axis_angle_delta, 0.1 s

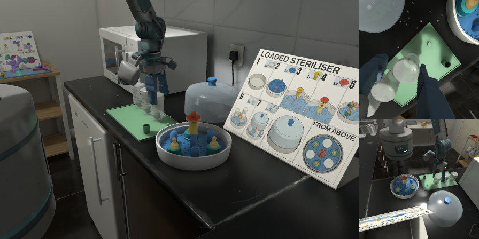R 616 127 91, 0 0 -100, -94 -33 0, 68. Camera -10 -641 458, 64 65 -41, 71 -70 -1

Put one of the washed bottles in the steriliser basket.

position: 0.0 -0.1 0.0; rotation: 0.74 -0.67 -0.07 0.2; gripper: 3.9
